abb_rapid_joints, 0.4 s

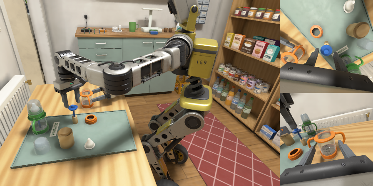R joints 37 -1 -77 75 -37 -25 -104, 473 221 777, 66 73 -18, 74 -68 0, 75. L joints 77 68 -78 90 -95 90 5, 454 401 846, 0 0 -100, 29 96 0, 48. Torso joints 328. Base. Camera -34 924 1279, 26 -83 -49, -94 -33 6
T_ROB_R: MoveAbsJ [37.2,-0.9,-77.1,75.3,-37.2,-24.8,-103.9], vmax, fine, tool0;
T_ROB_R: g_MoveTo 75.0;
T_ROB_L: MoveAbsJ [77.3,67.6,-78.4,89.9,-94.7,89.8,5.1], vmax, fine, tool0;
T_ROB_L: g_MoveTo 47.9;
Set_torso [328.4];
Set_base [0.0,0.0,0.0];

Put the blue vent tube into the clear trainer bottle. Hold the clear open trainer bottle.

T_ROB_R: MoveAbsJ [38.0,-6.5,-74.7,65.5,-40.8,-20.1,-101.3], vmax, fine, tool0;
T_ROB_L: MoveAbsJ [75.9,67.5,-78.7,89.7,-95.2,88.1,5.3], vmax, fine, tool0;
